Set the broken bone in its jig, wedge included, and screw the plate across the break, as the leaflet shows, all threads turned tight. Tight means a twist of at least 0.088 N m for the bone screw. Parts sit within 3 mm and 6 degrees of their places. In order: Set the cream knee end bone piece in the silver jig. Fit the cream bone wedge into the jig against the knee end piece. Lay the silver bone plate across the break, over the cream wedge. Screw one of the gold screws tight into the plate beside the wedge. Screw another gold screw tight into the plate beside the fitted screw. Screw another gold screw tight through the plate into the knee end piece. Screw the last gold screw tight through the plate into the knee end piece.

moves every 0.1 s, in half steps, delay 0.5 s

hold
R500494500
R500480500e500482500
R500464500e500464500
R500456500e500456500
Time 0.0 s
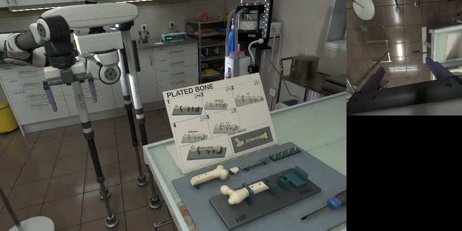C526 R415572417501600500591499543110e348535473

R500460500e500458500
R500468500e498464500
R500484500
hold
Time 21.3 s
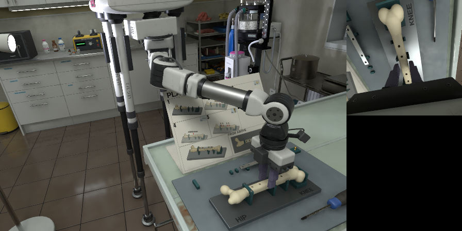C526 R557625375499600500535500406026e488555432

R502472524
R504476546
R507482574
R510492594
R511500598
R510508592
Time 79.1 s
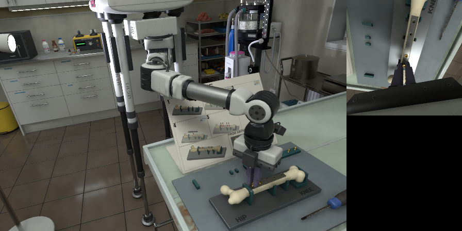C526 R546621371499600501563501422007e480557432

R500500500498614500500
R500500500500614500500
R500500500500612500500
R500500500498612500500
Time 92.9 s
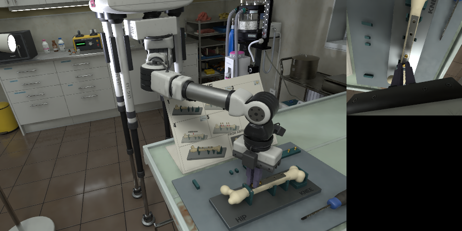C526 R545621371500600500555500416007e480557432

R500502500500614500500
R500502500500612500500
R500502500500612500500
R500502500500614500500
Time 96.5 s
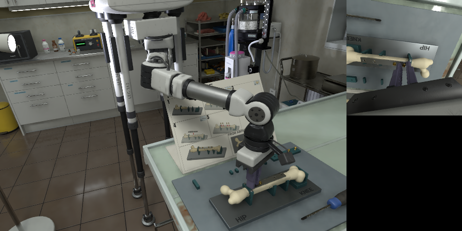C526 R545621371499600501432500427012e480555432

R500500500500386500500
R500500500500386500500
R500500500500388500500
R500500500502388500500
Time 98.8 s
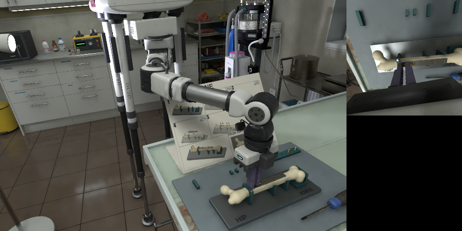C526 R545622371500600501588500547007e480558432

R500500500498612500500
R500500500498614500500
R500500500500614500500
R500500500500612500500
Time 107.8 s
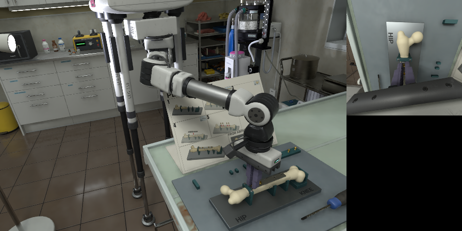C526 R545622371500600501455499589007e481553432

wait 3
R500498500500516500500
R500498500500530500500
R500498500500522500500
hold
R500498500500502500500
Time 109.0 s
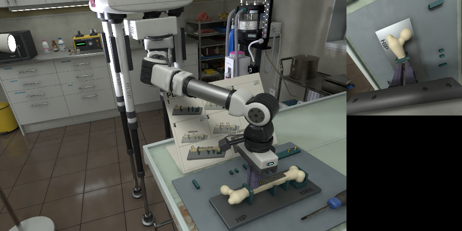C526 R545622371500600501476499597007e481552432

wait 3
R500500500
hold
hold
R502490502
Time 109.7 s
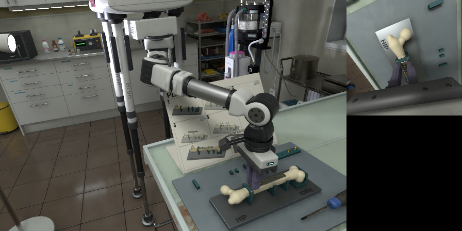C526 R545622371500600501476499597012e481552432

R507482507500494500506
R523480524500480500500e502494500
R540482544500466500500e502492502
R557488561500454500500e509490503
R568494573500448500500e518494501
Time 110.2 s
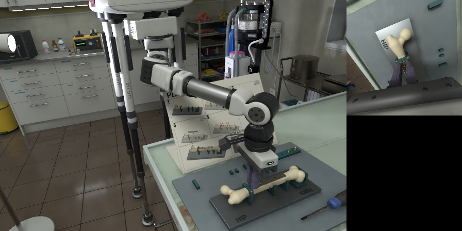C526 R545621371500600501476499597012e481552432

R573500579500448500500
R573500579500448500500
R572500577500446500500
R573500579502446500500
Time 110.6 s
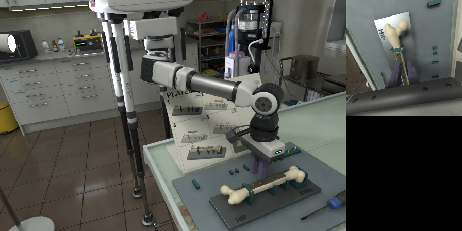C526 R552617377500600501459499591018e481551432

R573500579502446500500
R572502577500446500500
R570502575500448500500
R567504571500448500500
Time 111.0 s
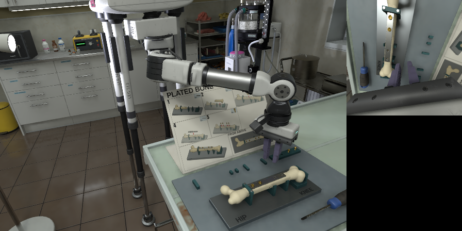C526 R569617396499600500424500565018e488549433

R557512559500448500500
R545522549502448500500
R533532537502458500500
R525538526500468500500
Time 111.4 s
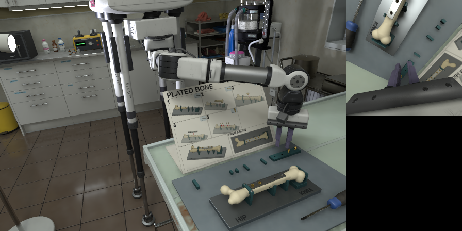C526 R583617410499600500406499534018e496550434

R514536512500482498500
R505532505
R498520500
R500506500
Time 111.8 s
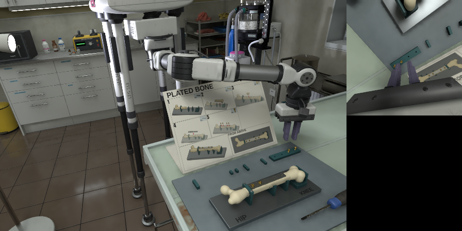C526 R595620422499600501400499496018e506552436

hold
hold
Re502486502
Re509460506
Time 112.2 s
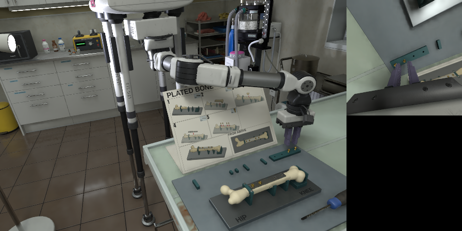C526 R597628425500600501401500485018e509556437

Re514442512
R498500500e517438515
Re520440519
Re522446520
Re525448524
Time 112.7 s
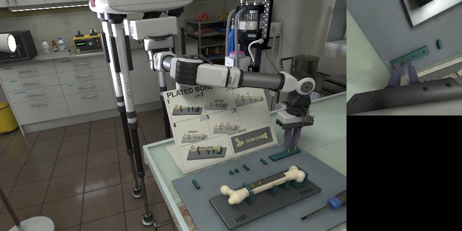C526 R597628425500600500401500485018e509555437

Re525452526
hold
hold
hold
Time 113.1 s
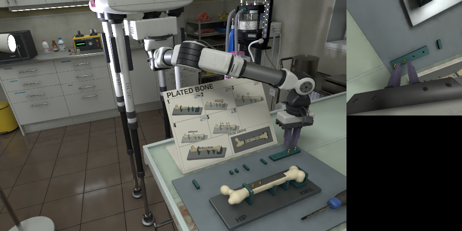C526 R597628425500600500401500485018e512543440

R498508500500500502500
R498516500
R500524500e496528489
R500526500e491538483
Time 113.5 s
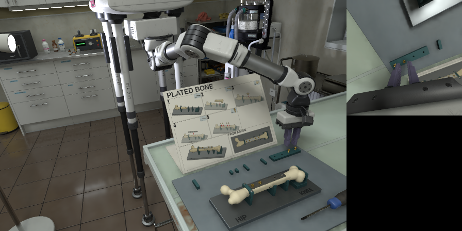C526 R597628425500600500401500485018e517534444

R500524500e492532487
R502516500e497522492
R500508500
hold
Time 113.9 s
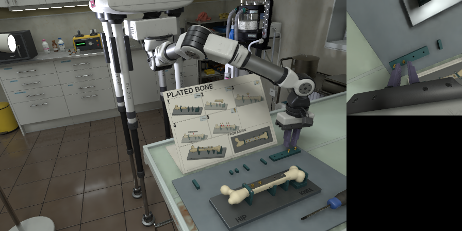C526 R597630425499600500401499485018e517535444

hold
R500500500500500500482
hold
hold
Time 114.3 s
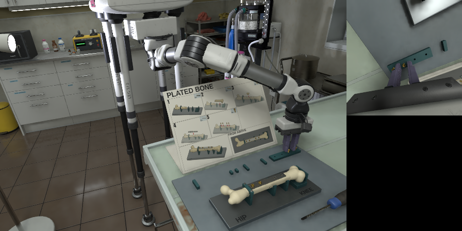C526 R597634425499600500401499485018e516541442

hold
hold
hold
hold
hold
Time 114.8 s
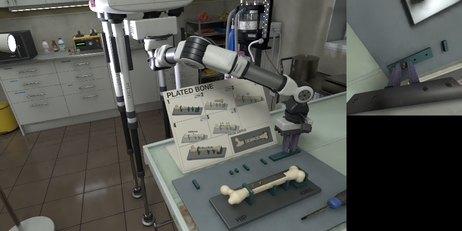C526 R597635425499600500401499485018e516542441

hold
hold
R500500498
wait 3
R500490500
R500476500500498500500
R498458498500488500500
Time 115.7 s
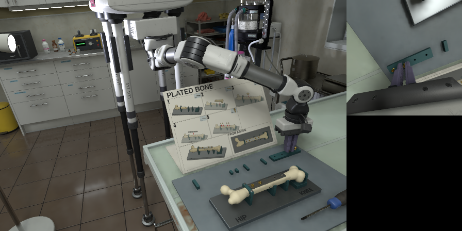C526 R597635425499600500401499485008e516542441

R497446496502470500500
R494438491502442500500
R489440484500416500500
R481450473500402500500
R475460464502394500500
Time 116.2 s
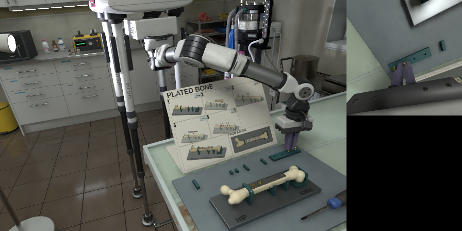C526 R597631425499600500401499484008e515540442

R470474455502392500500
R465486449500392500500
R462494448500392500500
R464498445500390500500
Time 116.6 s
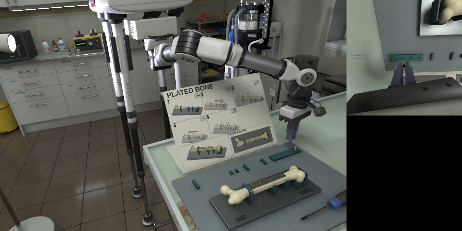C526 R595619422499600500420500439008e511536441

R464502443500390500500
R464502445502392500500
R462500444500392500500
R462500446500390500500
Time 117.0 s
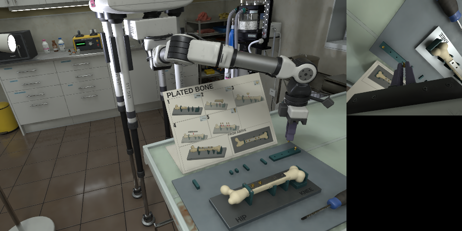C526 R588614412499600501487501401008e504538438

R462500446500392500500
R462500446500392500500
R462500444500390500500
R462502446500394500500
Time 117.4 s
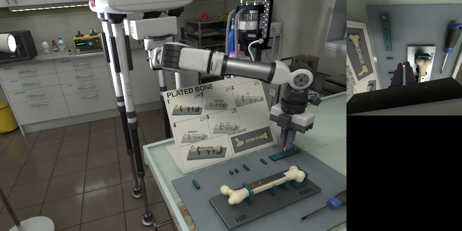C526 R579614399500600501570501429008e497544435

R465504449500410500500
R470508455500430500500
R480510469500458500500
R491514485500482500500
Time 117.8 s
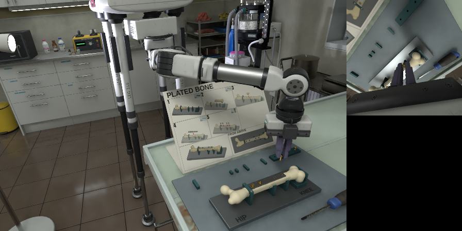C526 R572614389500600501600500491008e495547434

R497510496
R500504500498498500500
hold
hold
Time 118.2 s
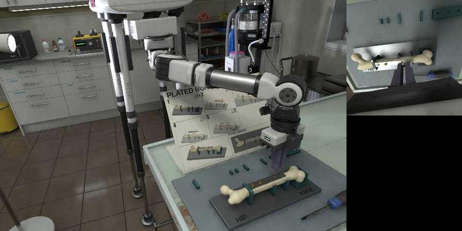C526 R564615378500600501587499549008e493551433

R500500500
R500504500
R500510500
R500512500
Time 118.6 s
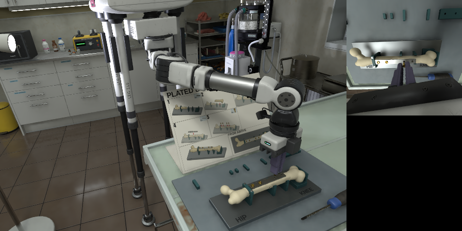C526 R564617377500600500585500553008e493552433

R500512500
R500512500
R500512500
R500500500
hold
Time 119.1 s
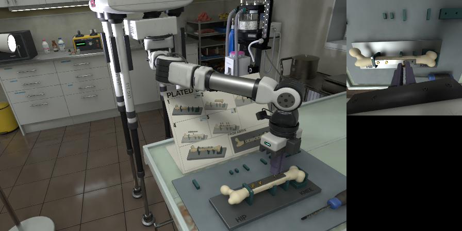C526 R564618377500600500585500553008e493553433

hold
hold
hold
hold
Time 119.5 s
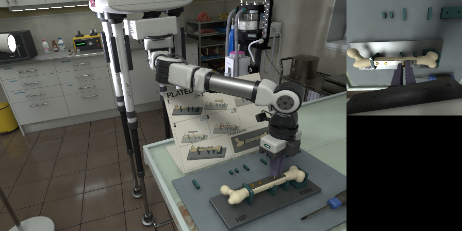C526 R564619377500600500585500553008e493553433

hold
R502498500
hold
R500504502
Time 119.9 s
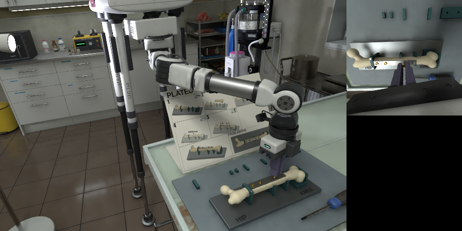C526 R564619377500600500585500553008e493553433

R500508500
R500510500
R500508500
R500506500
R500506500
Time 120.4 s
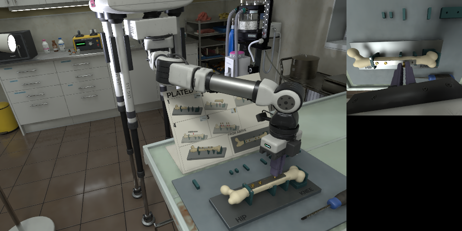C526 R564619377500600500585500553008e493553433

hold
R500506500
hold
R500500500
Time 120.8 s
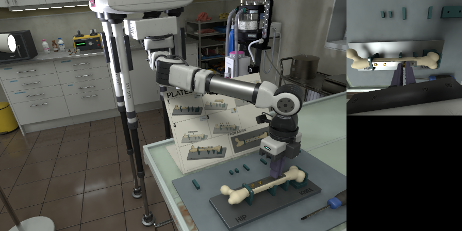C526 R564621377500600500585500553008e493554433

hold
hold
hold
hold
hold
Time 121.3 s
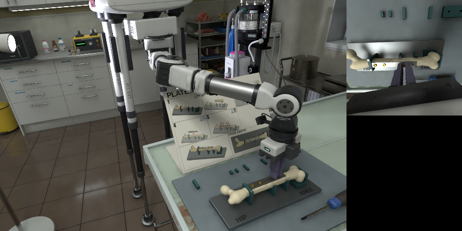C526 R564621377500600500585500553008e493554433

R500500500500546502500
R500500500500592502500
R500500500500612500500
R500500500498612500500
R500500500498612500500
R500500500500612500500
R500500500500614500500
R500500500500614500500
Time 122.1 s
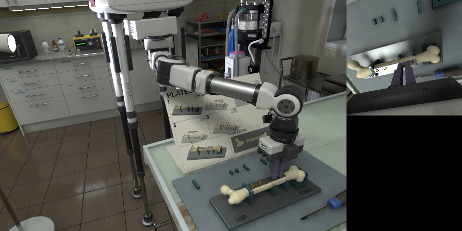C526 R564621377499600501597500523008e494554433

R500500500498612500500
R500500500498612500500
R500500500500614500500
R500500500500614500500
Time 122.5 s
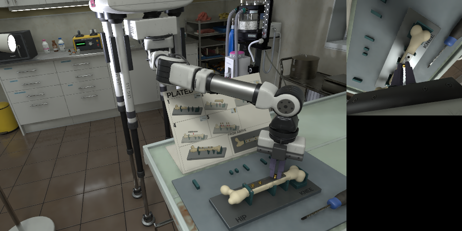C526 R564621378500600501582501443008e494553433

R500500500498612500500
R500500500498612500500
R500500500500614500500
R500500500500614500500e507486503
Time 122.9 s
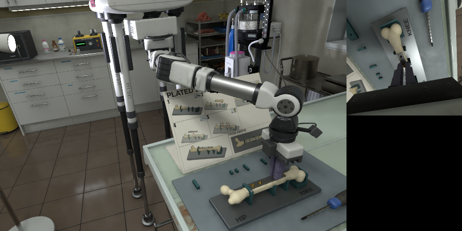C526 R564621377499600501513501401008e494552433

R500500500500612500500
R500500500498612500500
R500500498498614500500
R498502500500614500500
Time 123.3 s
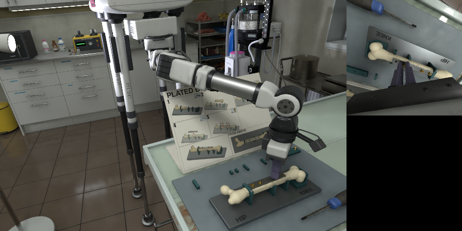C526 R564621378499600500435500424008e495550434

R498500500500612500500
R500502500500612500500
R502502500498614500500
R500502500498614502500
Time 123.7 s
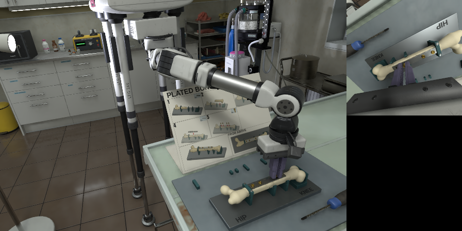C526 R564621378500600501400500497008e496547434

R500502500500612500500
R500502500500606500510
R500500500500568500505
hold
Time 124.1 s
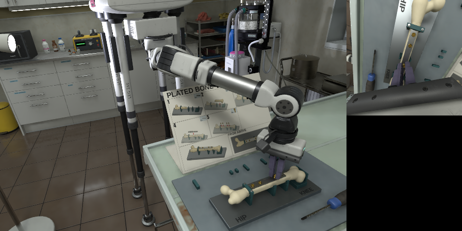C526 R564621377500600501431499572008e496545435

hold
hold
R500500500500500500500
R500500500500492500500
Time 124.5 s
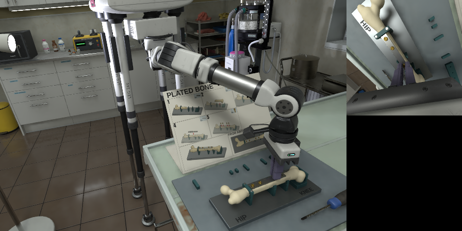C526 R564621378500600501513499599008e498543435

R500500500500454500500
R500500500500412500500
R500502500500392500500
R500500500500388500500
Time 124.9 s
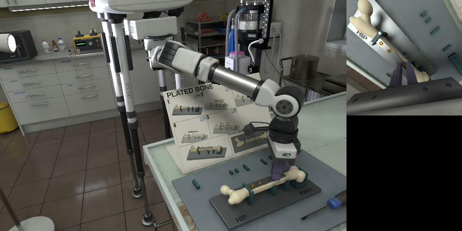C526 R564621378500600501517499599013e498543435

R500500500500386500500
R500500500502386500500
R500500500502386500500
R500500498500388500500
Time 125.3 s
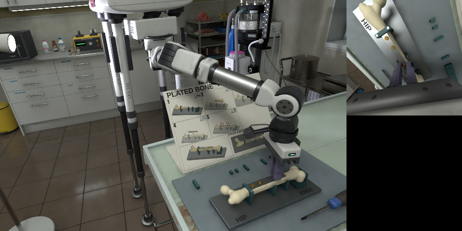C526 R564621378500600501484499599013e497544435

R500500500500388500500
R500500500500386500500
R500500500500386500500
R500500500500388500500
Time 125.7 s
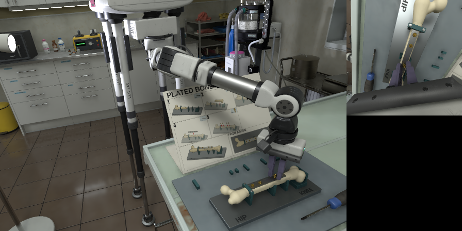C526 R564621378500600501416499554013e496547434

R500500500502388500500
R500500500502388500500
R502500500500386500500
R500500500500386500500
